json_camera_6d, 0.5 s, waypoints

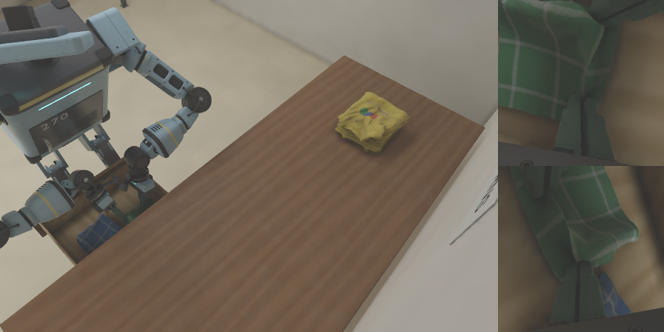R -473 192 1365, 53 70 48, 53 18 -83, 1. L -409 139 1410, -6 80 60, -75 -43 50, 4. Base. Camera 1903, 4 -61 -79
{"right": {"position": [-0.473, 0.192, 1.365], "rotation": [0.667, -0.694, 0.271, 0.525, 0.180, -0.832], "gripper": 0.001}, "left": {"position": [-0.409, 0.139, 1.410], "rotation": [-0.654, 0.420, -0.630, -0.754, -0.427, 0.498], "gripper": 0.004}, "base": [0.000, 0.000, 0.000]}

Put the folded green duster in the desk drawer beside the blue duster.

{"right": {"position": [-0.469, 0.194, 1.362], "rotation": [0.671, -0.691, 0.269, 0.460, 0.102, -0.882], "gripper": 0.001}, "left": {"position": [-0.405, 0.141, 1.406], "rotation": [-0.653, 0.420, -0.631, -0.755, -0.426, 0.498], "gripper": 0.000}, "base": [0.000, 0.000, 0.000]}
